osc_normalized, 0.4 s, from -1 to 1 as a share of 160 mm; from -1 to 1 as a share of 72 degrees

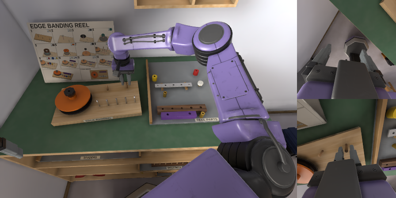R 605 -205 872, 0 0 -100, -49 -87 0, 23. L 429 276 950, 0 0 -100, 0 -100 0, 94. Base. Head -31 52. Camera 115 -39 1382, 52 -32 -79, -52 -85 0

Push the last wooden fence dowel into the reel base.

[-0.002, 0.003, 0.051, -0.006, 0.002, -0.001, 0.52, 0.000, 0.000, 0.000, 0.000, 0.000, 0.000, -1.00, 0.000, 0.000, 0.000, 0.000, 0.000]
